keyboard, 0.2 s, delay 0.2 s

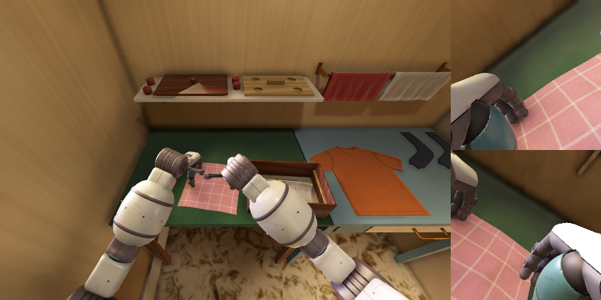R 35 627 425, 1 100 1, 12 -1 99, 33, tips 21 31 153, 30 84 154, 6 85 155. L -141 663 488, 0 100 1, -13 1 -99, 87, tips 21 -4 153, 30 -112 155, 6 -111 154. Base. Head 0 46. Camera 683, 0 72 70, 100 0 0

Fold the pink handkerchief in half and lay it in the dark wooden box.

L> x23 thumb 1 -15 -1 index 0 9 0 middle 0 4 -1
